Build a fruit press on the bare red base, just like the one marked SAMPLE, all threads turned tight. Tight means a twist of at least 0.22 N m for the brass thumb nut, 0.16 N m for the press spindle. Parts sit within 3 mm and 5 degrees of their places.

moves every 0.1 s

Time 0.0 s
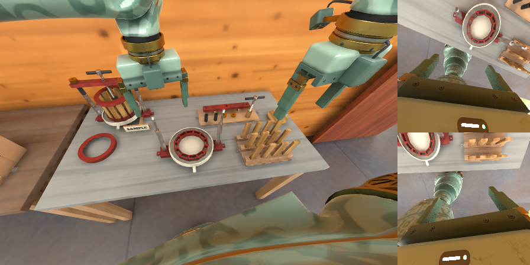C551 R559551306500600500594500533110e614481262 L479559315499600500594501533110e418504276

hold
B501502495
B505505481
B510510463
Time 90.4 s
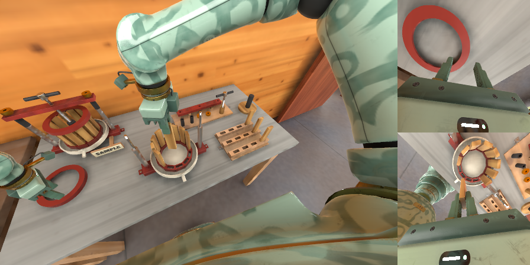C551 R478578312502600502506498600011e546502319 L369635284500600500582500442050e370552218

R485542492
R494547497e484526507
R497547500e488526507
R496542500e487525505
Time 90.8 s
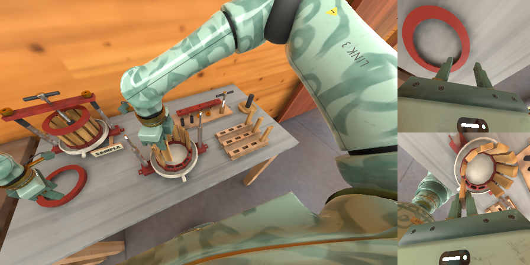C551 R473596310502600501508499600011e537512321 L369635284500600500582500442050e369552217

R496532500
R497523500
R498511500
hold
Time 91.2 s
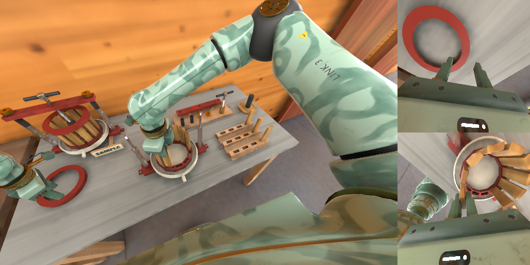C551 R472606310501600501508499600011e534518322 L369635284500600500582500442050e370552217

R500500500
hold
hold
hold
R501504500
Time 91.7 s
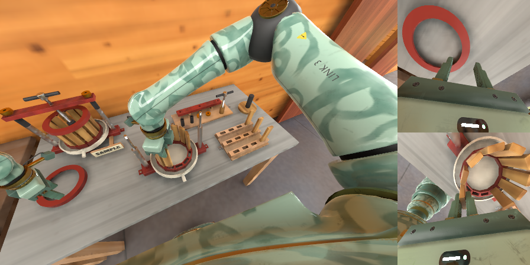C551 R471607310501600501508499600011e534518322 L369635284500600500582500442050e369552217

R501509500
R500512501500501500500
R500511500
R500511500
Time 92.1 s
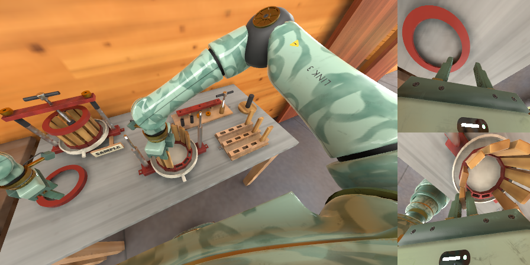C551 R471612310501600501509499600011e533521323 L369635284500600500582500442050e370552217

R500512499
R501513500
R501511500
R500506500
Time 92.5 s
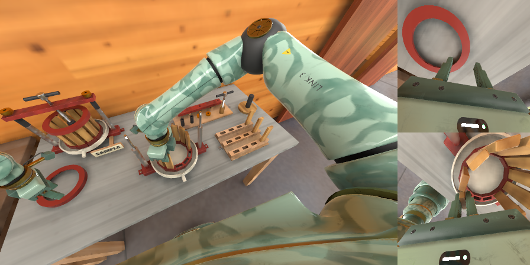C551 R472617310501600501509499600011e532525323 L369635284500600500582500442050e370552217

hold
R500500500
hold
R500500500500500500517
hold
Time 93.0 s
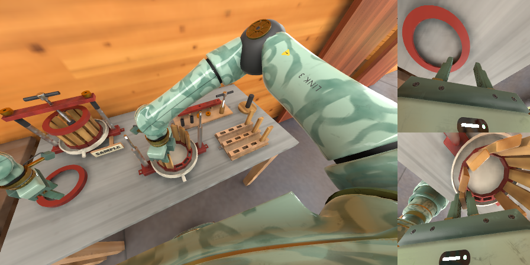C551 R471617311501600501509499600014e532526323 L369635284500600500582500442050e369552217

hold
hold
R501498499
R501489499
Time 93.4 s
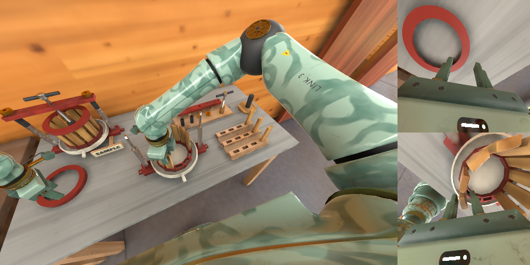C551 R471617310501600501509499600028e532525323 L369635284500600500582500442050e369552217

R500478500
R500466500
R504460501500499500500
R519464506500497500500
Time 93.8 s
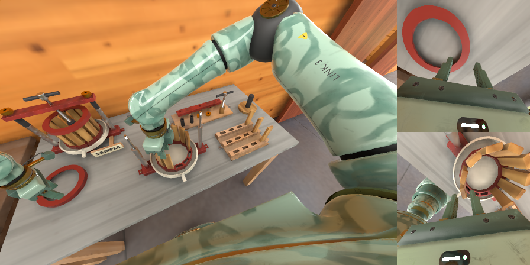C551 R472604311501600501508498600028e536517323 L369635284500600500582500442050e370552217

R535474512499496500500
R546487516499495500500
R551496518500494499500
R553500518500493499500
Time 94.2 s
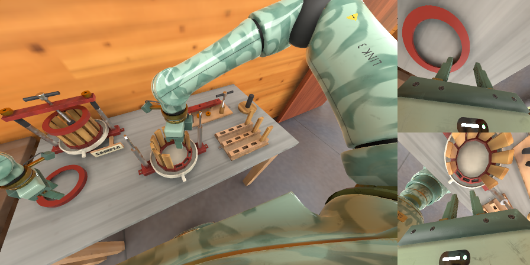C551 R489597317501600501501499600028e554513325 L369635284500600500582500442050e369552217

R553501518500493499500e552501499
R553501518500493499500
R552501518500493499500
R553501518500493499500
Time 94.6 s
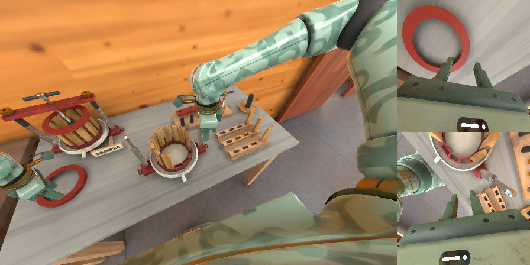C551 R510597325501600501490499600028e577514324 L369635284500600500582500442050e369552217

R553501518500493499500
R553501518500493499500
R553501518500494499500
R553501518500494499500
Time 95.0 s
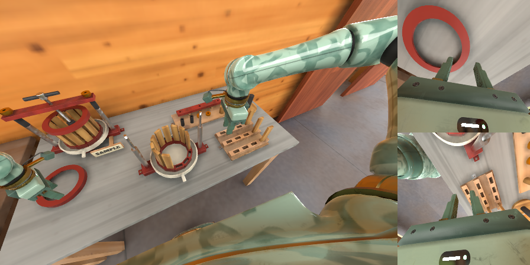C551 R532597333500600501481499598028e599519317 L369635284500600500582500442050e369552217

R552502518500493499500
R553502518500493499500e538519474
R554501518500494499500e534519473
R554502518500494499500
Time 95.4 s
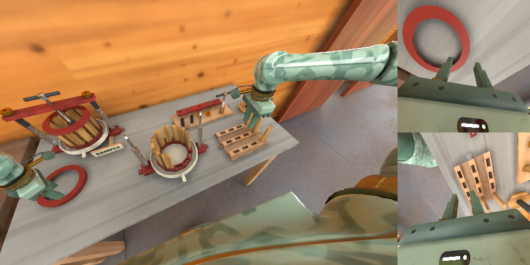C551 R553597341500600500471500596028e615527306 L369635284500600500582500442050e369552217

R553504518500493499500
R550511517500493499500
R548518516500494499500
R542524514500495499500
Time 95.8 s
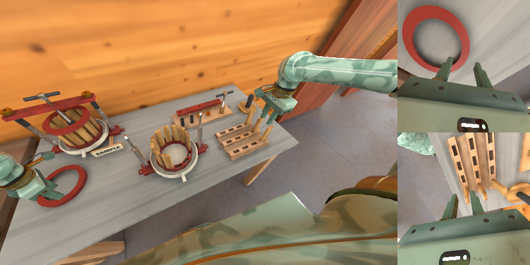C551 R573601349500600500462500592028e623533297 L369635284500600500582500442050e369552217

R534525511500496499500
R524521508501497499500
R517515505
R510508502
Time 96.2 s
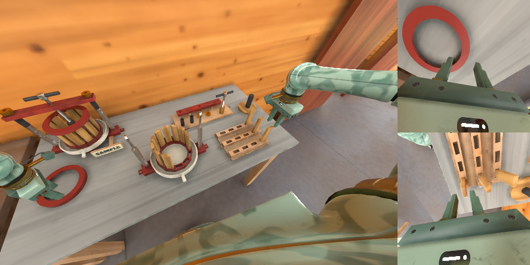C551 R584610353500600500458500591028e625536296 L369635284500600500582500442050e369552217

R504503501500500500500
hold
hold
R500508499
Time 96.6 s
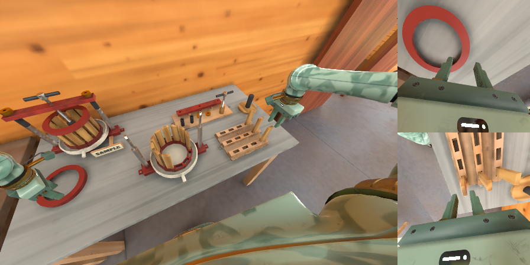C551 R585611354500600500458500591028e625536296 L369635284500600500582500442050e369552217

R500516499
R500522500
R499523501
R500521500
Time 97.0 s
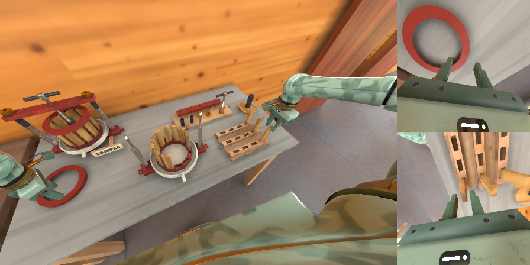C551 R585619354500600500458500591028e623538298 L369635284500600500582500442050e369552217

R500515500
R500508500
hold
hold
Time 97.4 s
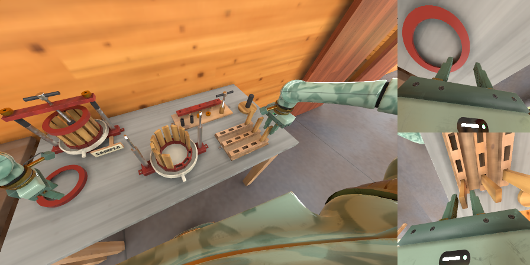C551 R584624354500600500458500591028e622539299 L369635284500600500582500442050e369552217

R500499499500500500472
hold
hold
hold
hold
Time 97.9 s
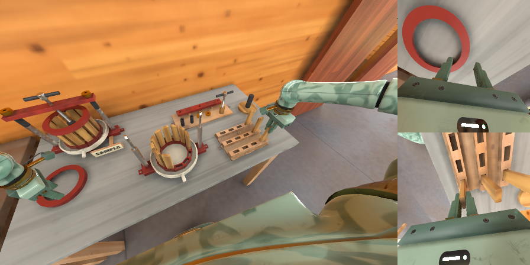C551 R584624354500600500458500591011e622539299 L369635284500600500582500442050e369552217

hold
R500490500
R500479500
R499469499
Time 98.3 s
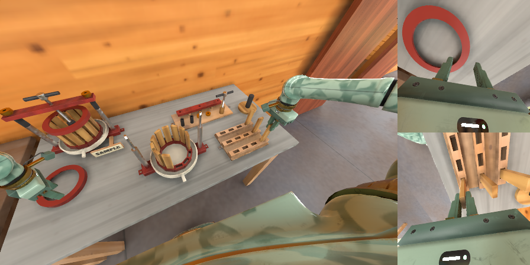C551 R585618354500600500458500591011e623538298 L369635284500600500582500442050e369552217

R497464498
R489465496
R478469492
R465474487
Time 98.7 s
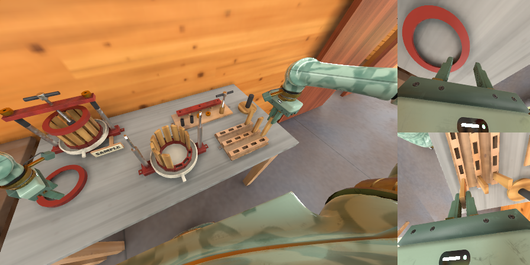C551 R578604351501600501458500591011e624535296 L369635284500600500582500442050e369552217

R456479483
R452482482
R451482481e485486519
R451481481e481484521
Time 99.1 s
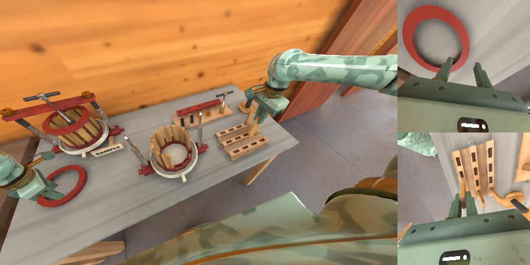C551 R559596343501600501458500591011e619532302 L369635284500600500582500442050e369552217

R451481481e478484521
R451482481e475483522
R451482482e472481522
R451481482e466478522
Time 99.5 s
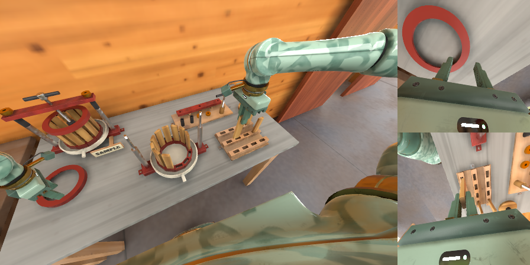C551 R539588335502600501458500591011e609524311 L369635284500600500582500442050e369552217

R451481481
R452482481
R452483481
R451483481
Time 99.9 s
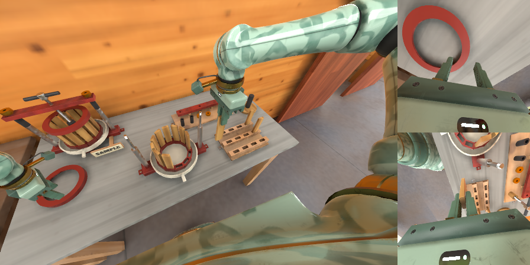C551 R519581327502600501458500591011e592515319 L369635284500600500582500442050e369552217

R450485481
R449487482
R449489481
R449491481
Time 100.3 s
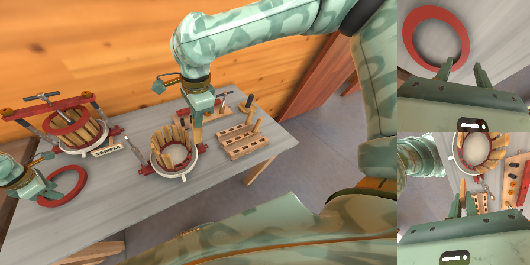C551 R498576319503600501458500591011e571508323 L369635284500600500582500442050e369552217

R451496481
R460512485
R472529489e468513504
R485541495
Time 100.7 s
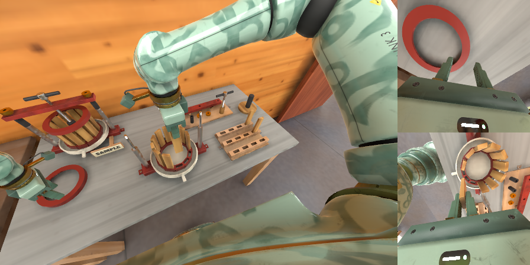C551 R483584313503600501458500591011e553508323 L369635284500600500582500442050e370552217

R494546498
R498546499
R498542499
R497532499
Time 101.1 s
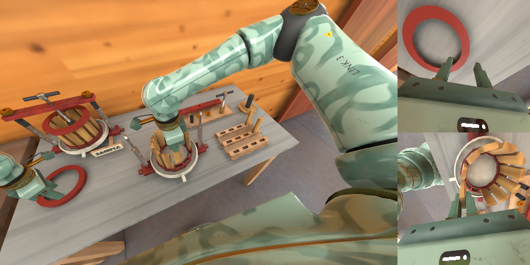C551 R482602312502600501458500591011e547520326 L369635284500600500582500442050e369552217

R496522499
R498511499
hold
hold
hold
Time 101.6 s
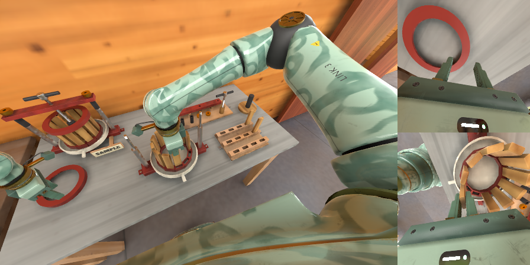C551 R481606312501600501458500591011e546524327 L369635284500600500582500442050e369552217

R501505500
R501509500
R501511500
R501511500
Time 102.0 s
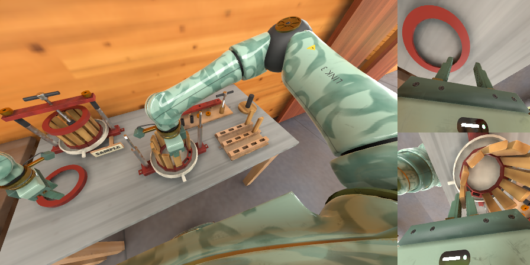C551 R481609312501600501458500591011e545526327 L369635284500600500582500442050e369552217

R501512500500499501500
R500512500
R500512500
R500511500
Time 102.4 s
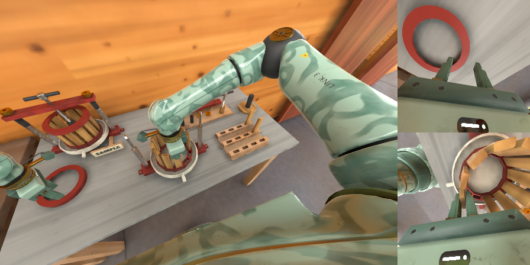C551 R481614312501600501457500590011e545530327 L369635284500600500582500442050e369552217

R500507499
hold
R501500499
hold
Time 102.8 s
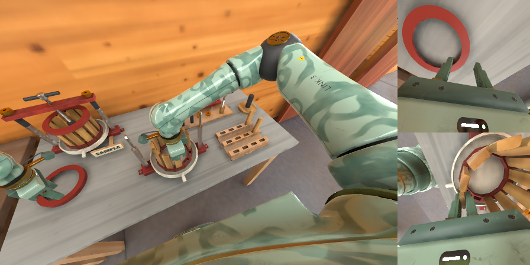C551 R481616312500600501457499590011e545531328 L369635284500600500582500442050e369552217

R500500500500500500517
hold
R500500499
hold
